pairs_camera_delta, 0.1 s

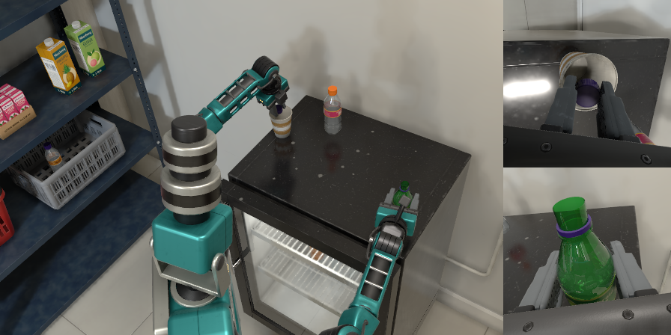R 403 79 1453, 40 -52 75, 92 21 -34, 52. L 82 -187 1733, 20 43 88, 67 -72 20, 26. Camera 1230, -11 -69 -71

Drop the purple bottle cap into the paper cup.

R: position x=+0 y=+0 z=+1 rotation rx=-0.2 ry=+0.1 rz=+0.0 grip=-2 | L: position x=+0 y=+0 z=+0 grip=-11
